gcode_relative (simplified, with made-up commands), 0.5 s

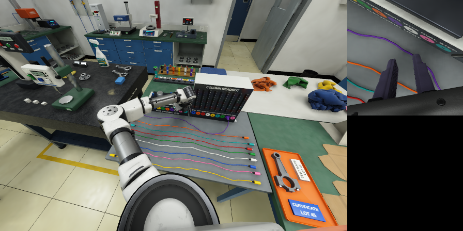R 804 -85 110, 38 16 -91, 43 -90 2, 24. Base. Camera 249 -6 678, 67 -5 -74, -8 -100 0

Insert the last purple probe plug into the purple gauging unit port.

G91 G1 X32.4 Y117.3 Z-1.9 A-0.4 B-0.5 C12.1 S23.7
